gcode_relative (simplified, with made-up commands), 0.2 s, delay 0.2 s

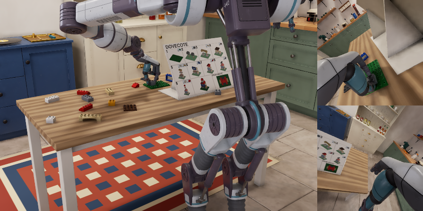R 405 -489 352, 0 0 -100, 100 0 0, 119, tips 21 -14 152, 30 130 154, 6 130 155. L 671 154 34, 1 -1 -100, -37 93 -2, 12, tips 21 -36 153, 23 -82 154, 9 -55 79. Base. Camera -1159 608 594, 90 -25 -35, -26 -97 0

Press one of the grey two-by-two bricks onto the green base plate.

T2 G91 G1 X0.2 Y-0.3 Z-3.7 A0.0 B0.0 C0.0 S0.0
